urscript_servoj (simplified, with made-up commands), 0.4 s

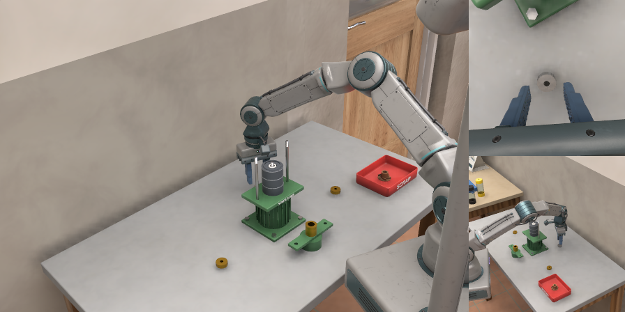R joints -1 59 42 76 -41 60 -131, 626 255 829, 0 0 -100, -1 100 0, 42. Torso joints 481. Camera -646 733 1719, 82 -26 -51, -34 -94 -6
servoj([-0.0151, 1.0299, 0.7300, 1.3315, -0.7198, 1.0479, -2.2878])
rq_move(158)
set_torso([0.481])

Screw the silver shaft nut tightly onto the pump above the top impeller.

servoj([-0.0138, 1.0683, 0.7297, 1.3348, -0.7544, 1.0192, -2.2682])
